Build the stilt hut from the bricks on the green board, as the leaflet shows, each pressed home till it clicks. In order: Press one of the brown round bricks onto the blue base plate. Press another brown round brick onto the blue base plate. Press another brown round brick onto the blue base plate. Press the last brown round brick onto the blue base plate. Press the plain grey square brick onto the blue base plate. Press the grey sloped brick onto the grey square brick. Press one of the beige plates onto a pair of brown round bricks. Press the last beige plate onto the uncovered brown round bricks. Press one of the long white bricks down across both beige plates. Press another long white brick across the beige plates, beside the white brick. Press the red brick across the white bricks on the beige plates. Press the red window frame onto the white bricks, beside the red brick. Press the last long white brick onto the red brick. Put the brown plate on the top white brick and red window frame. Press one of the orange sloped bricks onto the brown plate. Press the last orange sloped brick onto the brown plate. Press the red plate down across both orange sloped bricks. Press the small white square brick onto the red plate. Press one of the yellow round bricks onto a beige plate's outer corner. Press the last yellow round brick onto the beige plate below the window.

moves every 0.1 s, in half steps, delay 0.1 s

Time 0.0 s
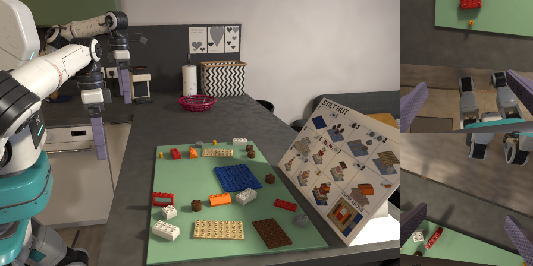C522 R429583428500600500465500594128e423530354 L431566500500600500535500407128e365513533

hold
R500494500 L500494500
R500480500e500482500 L500480500e500482500
R500464500e500464500 L500464500e500464500
R500454500e500456500 L500454500e500456500
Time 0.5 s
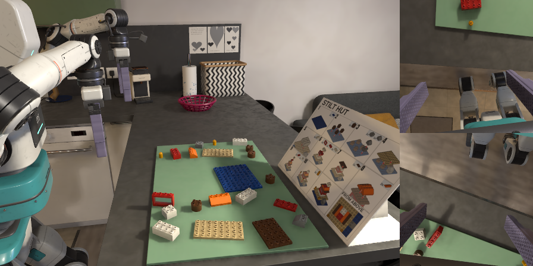C522 R430580428500600500465500594128e423529354 L431562500500600500535500406128e365512533

R500454500e500456500 L500454500e499458498
R500460500e500458500 L500458500e500458500
R500472500e502464499 L500472500e499462503
R500488500
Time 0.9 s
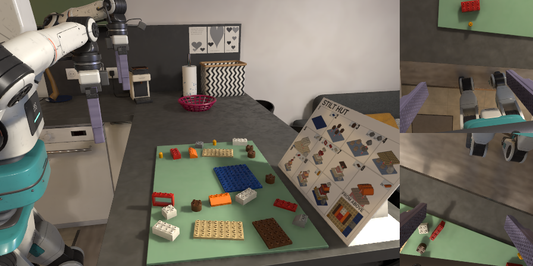C522 R429571428500600500465500594128e423519354 L431553500500600500535500406128e365502533

L500500500
hold
hold
hold
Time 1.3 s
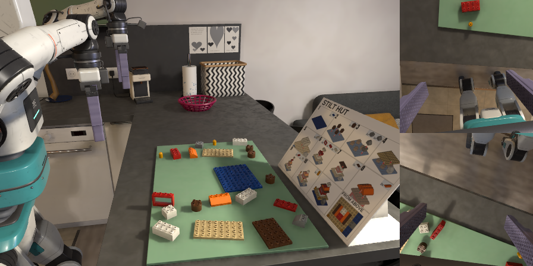C522 R430570428500600500465500594128e423517354 L431553500500600500536500407128e365500533

L500498500 B501500499
B509500494
B522500486
B536499476
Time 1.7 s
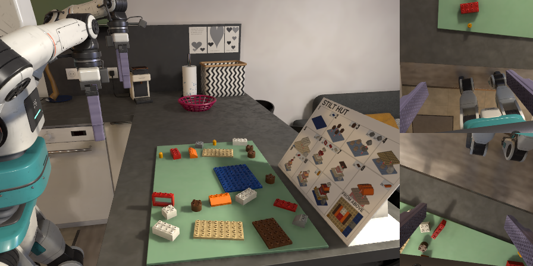C522 R431570428501600500466500594128e424517354 L433552500501600500534500406128e366500533

L507504501 B548499468
R504502498 B556498463
B559498461
L502500499 B559498461
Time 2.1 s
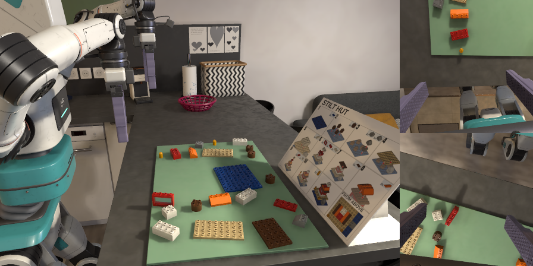C522 R450570425500600500475500597128e434517353 L459552497500600500525500403128e393500537

B555498464
B547498469
B535499476
B521500485
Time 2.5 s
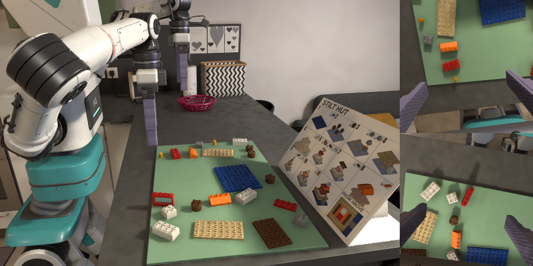C522 R470570420500600500486500599128e447517350 L487553491500600500515500401128e426500537

L494498501 B508500494
hold
hold
hold
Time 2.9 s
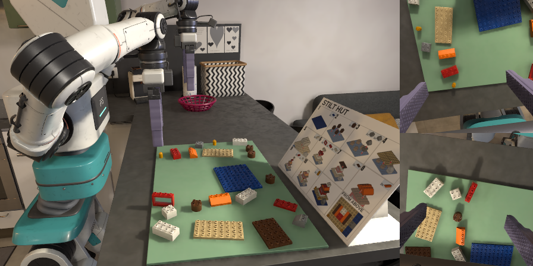C522 R472570419500600500487500599128e449517349 L490552489500600500513500401128e434500536

R503500501
hold
hold
R500500500500500500460 L500498500500500500460
R506496499500500500460 L507490501501502497460
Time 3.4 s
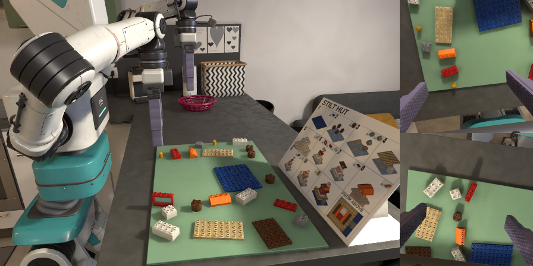C522 R472570419500600500487500599128e449517349 L490552489500600500513500401128e434500536

R515500500500500500460 L517488503502502495460
R528534499500500500460 L543512509502504490500
R543574498500502500460 L568546515501506487460
R555600500500502500460e528534499 L583572520501506487460e530526508
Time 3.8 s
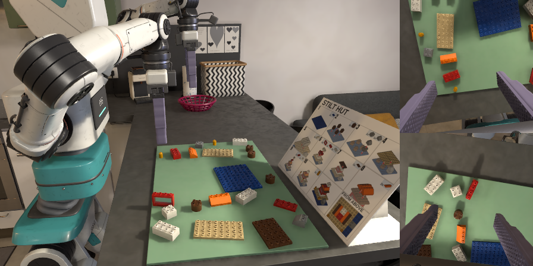C522 R475572419500600500487500599088e451518349 L495552490504600501511500401088e435501536

R555610500e529536502 L586582521501506487500e533530505
R552612499e532540503 L584584517502506486500e537534503
R551612497e533542505 L584586517502506486500e537538505
R548608498500502500500e532540508 L582590518501506487500e538542503
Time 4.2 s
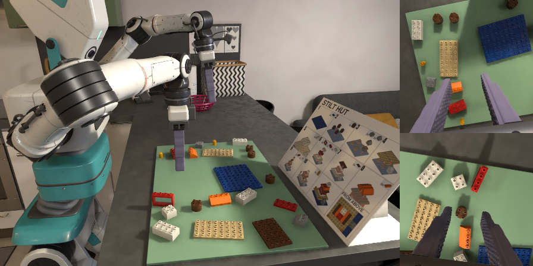C522 R487596418500600500488500599048e458526349 L513569494514599501507500400048e443507537

R541602499e529540511 L581590519501504487500
R530580500501502497500e521532508 L580590517501504487500e542558505
R517554499 L579590515500506485500e543566509
R507528501 L577592516500506485500
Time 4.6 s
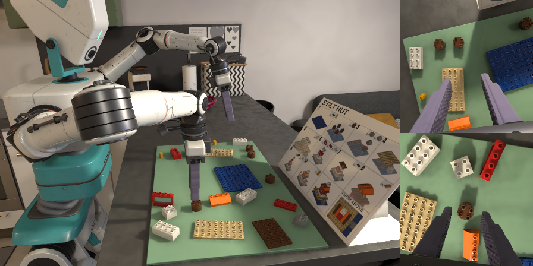C522 R496617418499600500490500599048e464535352 L531588498523597501503500400048e452518537

L575592517501504487500
L570590515501504487500
L560584511499506487500e527566501
L541566508500504489500e518556507
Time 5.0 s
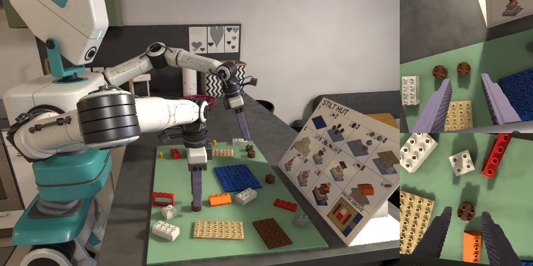C522 R497621418500600500490500599048e465536352 L547608501531595500499500400048e460533536

L525548506500502491500e509532505
R499500498 L512524501499502494500
hold
hold
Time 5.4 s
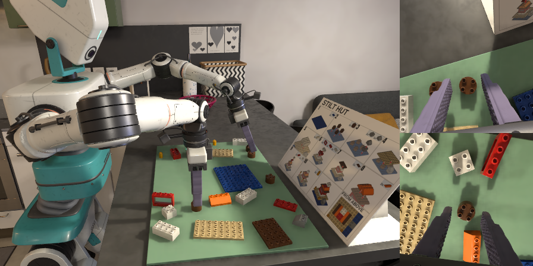C522 R497621418500600500490500599048e465536352 L553619502537593499496500400048e463541536

hold
L501500502
hold
R500502500 L500500500
R500512500
R500524500
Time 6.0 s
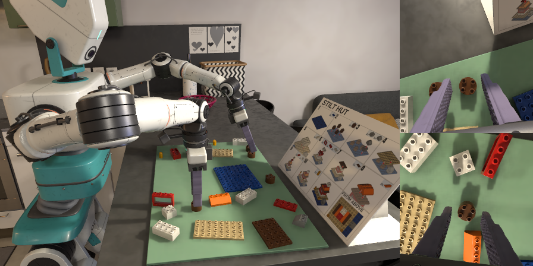C522 R497621418500600500490500599048e465536352 L553619502537593499496500400048e463541537

R498530501
R498528501500500500460
R498516501500500500460
R500504500500500500460
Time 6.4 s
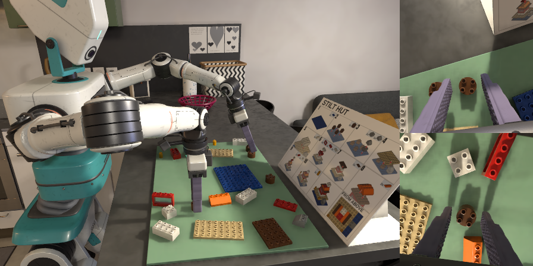C522 R497626418500600500490500599048e466539352 L553619502537593499496500400048e463541537

R500500500500500500460
R500500500500500500490
R500500500500500500490
R500496500500500500490
R503482501500506500500
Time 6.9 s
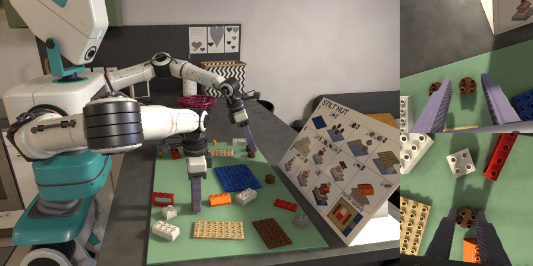C522 R496627418500600500490500599030e466539352 L553619502537593499496500400048e463541537

R505466506500514500500
R522456530500534500500
R541454556500556500500e525470561
R557466578498568501500e536470589
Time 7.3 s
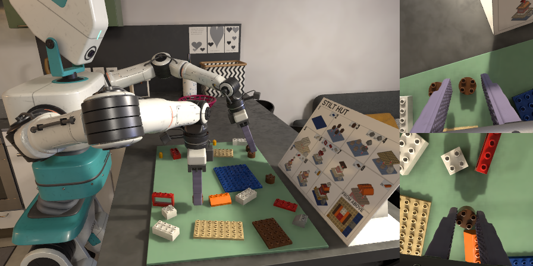C522 R499621421500600500503500600030e467536355 L553619502537593499496500400048e463541537

R567482591500574500500e539484603
R572498597502576499500e538500610
R571508595501576497500
R564520585501572497500
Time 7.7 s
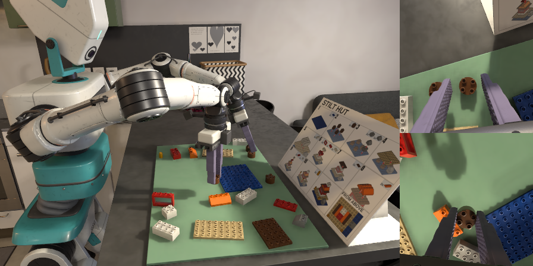C522 R513616439499600500554501584030e475532376 L553619502537593499496500400048e463541537

R554528572501566497500
R536534545501548497500
R517534519501528497500
R506526504501512497500
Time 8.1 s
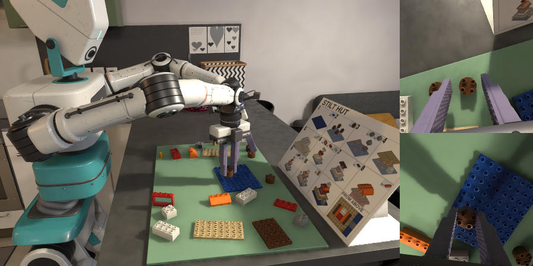C522 R524621454499600500587501550030e480538396 L553619502537593499496500400048e463541537

R502514499
hold
R500502500
hold
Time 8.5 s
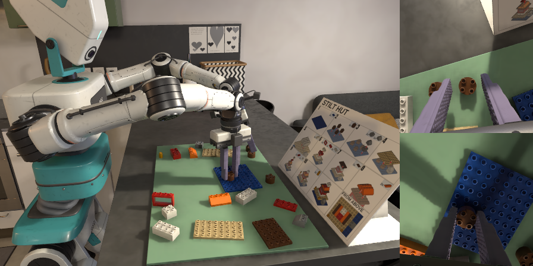C522 R525624455500600500589500545030e481540396 L553619502537593499496500400048e463541537

R500502500
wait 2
R497502499500502500500
R495502498
R495504498
R497506499
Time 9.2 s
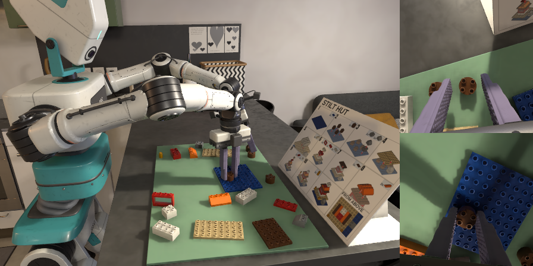C522 R524625455500600500590500544030e481539396 L553619502537593498496500400048e463541537

R500510500
R500516500
R500520500
R499522498
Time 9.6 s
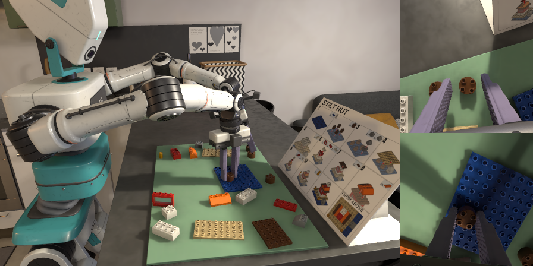C522 R524625455500600500590499544030e481540396 L553619502537593499496500400048e463541537

hold
hold
R499512498
R497502499
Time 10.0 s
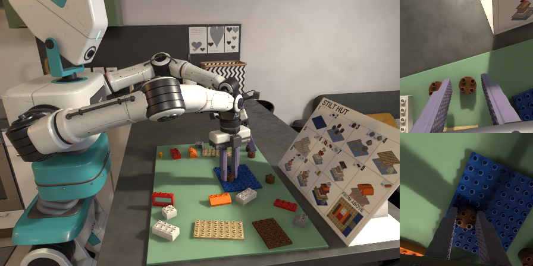C522 R524625455500600500590499544030e481540396 L553619502537593499496500400048e463541537

hold
R500500500
R500500500
hold
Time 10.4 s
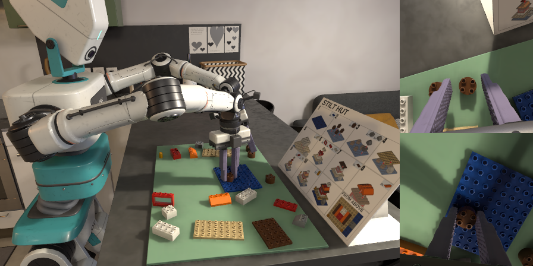C522 R524625455500600500590500544030e481540396 L553619502537593498496500400048e463541537

R500500500500500500514 L500502500
L500514500
L500528500500498500500
L500532500
L500528500500500500460
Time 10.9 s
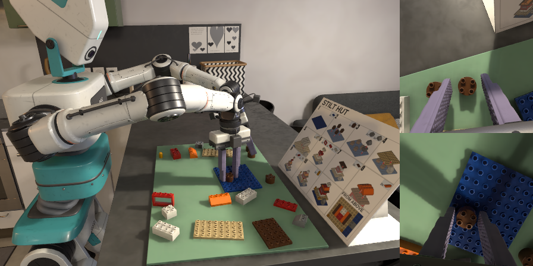C522 R524625455500600500590500544044e481540396 L553623502537593499497500400048e463542536

L500518500500500500460
L500506500499500498460
L499500498500500500467
R500498500 L498500501500500500500
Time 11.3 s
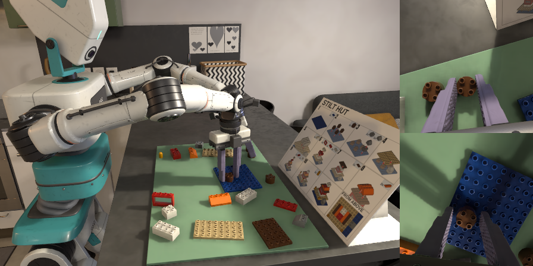C522 R524625455500600500590500544044e481540396 L553626502538593499497500400030e464544537

R500482500501502502500
R502458499501506502500
R507428492505516502500e489464490 L500500500
R520408480511528504504 L500498500
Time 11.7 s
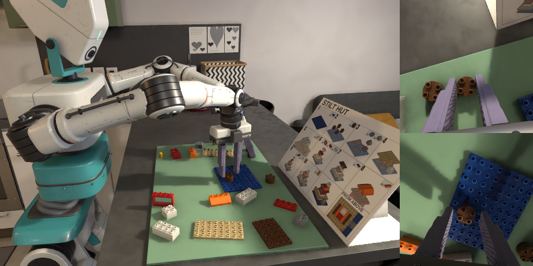C522 R524619455499600501591500541044e480538395 L553626502538593499497500400030e463544537

R539406461516546506500 L498486496500496500500
R560420443522560505500 L496474491500492500500
R576452429525568502500 L483468466500482500500
R583482421526572499500 L469468441500472500500
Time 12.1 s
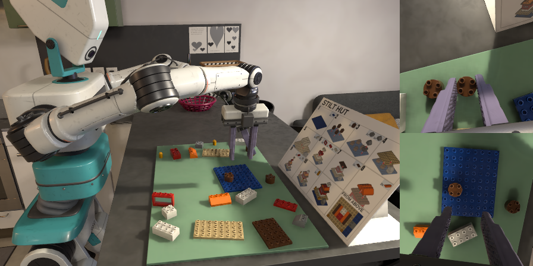C522 R534601445499599515600500505048e477532387 L552622500538593500502500400030e463542536

R580510425527572497500 L458476420503464501500
R575526432524566494500 L454486411501462502500
R552534455516550493500 L452500412500462500500e502476420
R529530476510534493500 L458512425500464500500
